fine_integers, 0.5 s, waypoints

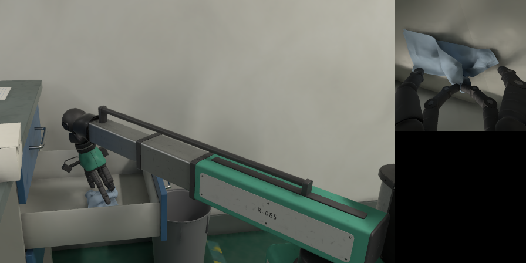R 512 -613 456, -32 4 -95, 34 -93 -16, 126, tips 18 -77 146, 18 78 144, -18 7 143, -18 -8 144. Camera 459 675 1180, -17 -91 -38, -99 16 4
51157,-61270,45636,-29505,-5561,4695,12610,1844,-7686,14554,1842,7837,14394,-1842,747,14345,-1842,-772,14377

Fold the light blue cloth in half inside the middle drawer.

50199,-61335,45764,-30835,-687,5243,12610,1851,-7705,14546,1842,7689,14523,-1842,-239,13922,-1842,265,13930
